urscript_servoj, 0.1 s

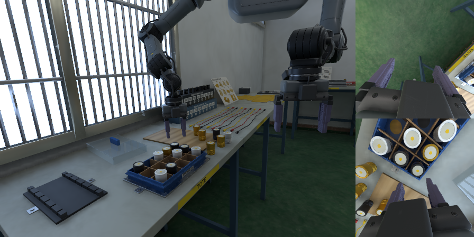R joints 8 57 -47 96 -56 -36 76, 298 -360 84, 0 0 -100, 42 -91 0, 54. L joints 12 -6 -25 81 -5 -95 30, 463 33 170, 0 0 -100, 0 -100 0, 94. Torso joints 677. Base. Camera 1025 -135 332, -93 -27 -24, -27 96 -6
servoj([0.1424, 0.9999, -0.8238, 1.6795, -0.9717, -0.6253, 1.3315]) # right
rq_move(108) # right
servoj([0.2150, -0.1107, -0.4336, 1.4173, -0.0838, -1.6593, 0.5300]) # left
rq_move(0) # left
set_torso([0.677])
set_base([0.000, 0.000, 0.0000])

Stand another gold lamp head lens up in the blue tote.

servoj([0.0291, 1.0649, -0.8399, 1.8016, -0.8731, -0.6587, 1.3523]) # right
servoj([0.2151, -0.1100, -0.4347, 1.4179, -0.0836, -1.6594, 0.5307]) # left
set_base([0.000, 0.000, 0.0002])
